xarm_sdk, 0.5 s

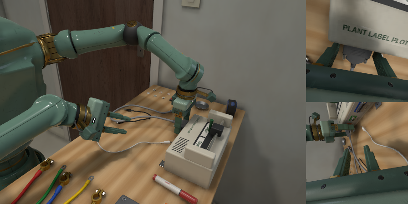R 519 219 911, 40 80 -44, 7 -51 -86, 30. L 610 427 844, 1 0 -100, 16 -99 0, 74. Camera 901 -163 1301, -51 70 -49, 79 61 5
right.set_servo_cartesian([518.7, 218.5, 911.2, -117.3, -15.1, -18.6])
right.set_gripper_position(235)
left.set_servo_cartesian([609.7, 427.1, 844.4, -180.0, -0.3, 9.0])
left.set_gripper_position(571)

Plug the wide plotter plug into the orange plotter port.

right.set_servo_cartesian([518.6, 218.2, 911.5, -117.2, -15.1, -18.6])
left.set_servo_cartesian([599.8, 426.0, 903.2, -180.0, -0.3, 9.0])
